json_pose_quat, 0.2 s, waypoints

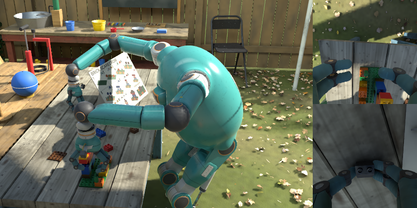R 547 -366 18, 0 1 -100, -76 65 1, 25, tips 0 -21 144, 12 21 146, -12 21 146. L 518 402 140, -1 0 -100, 94 -33 -1, 42, tips 0 31 129, 12 -29 131, -12 -29 131. Base. Camera 542 1441 887, -22 -87 -43, -97 25 0
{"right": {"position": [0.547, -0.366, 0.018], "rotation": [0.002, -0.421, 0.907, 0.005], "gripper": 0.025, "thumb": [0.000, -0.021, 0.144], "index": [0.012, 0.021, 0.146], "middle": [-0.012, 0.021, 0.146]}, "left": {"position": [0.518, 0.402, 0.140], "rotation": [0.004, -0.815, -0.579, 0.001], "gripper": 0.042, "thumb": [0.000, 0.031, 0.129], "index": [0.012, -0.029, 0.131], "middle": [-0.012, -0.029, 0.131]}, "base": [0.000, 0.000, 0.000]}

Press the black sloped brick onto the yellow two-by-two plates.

{"right": {"position": [0.551, -0.359, 0.043], "rotation": [0.002, -0.417, 0.909, 0.005], "gripper": 0.011, "thumb": [0.000, 0.003, 0.134], "index": [0.012, 0.001, 0.139], "middle": [-0.012, 0.001, 0.138]}, "left": {"gripper": 0.043, "thumb": [0.000, 0.030, 0.129]}}
